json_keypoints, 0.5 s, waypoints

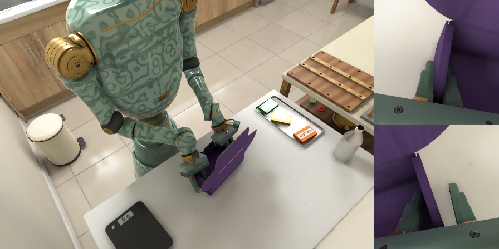R 433 -114 34, 58 -24 -77, -16 -97 18, 36. L 428 106 31, 61 0 -80, -1 -100 0, 9. Base. Camera 768 -446 1001, -48 42 -77, 72 69 -7
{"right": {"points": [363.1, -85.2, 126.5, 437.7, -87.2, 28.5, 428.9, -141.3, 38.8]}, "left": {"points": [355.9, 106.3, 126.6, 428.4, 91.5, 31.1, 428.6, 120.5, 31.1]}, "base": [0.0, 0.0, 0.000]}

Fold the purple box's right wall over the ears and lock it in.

{"right": {"points": [364.1, -85.7, 111.7, 439.2, -89.1, 14.2, 430.1, -142.7, 24.7]}, "left": {"points": [354.9, 110.2, 118.7, 428.2, 99.5, 23.7, 428.5, 119.8, 23.9]}, "base": [0.0, -0.1, 0.000]}
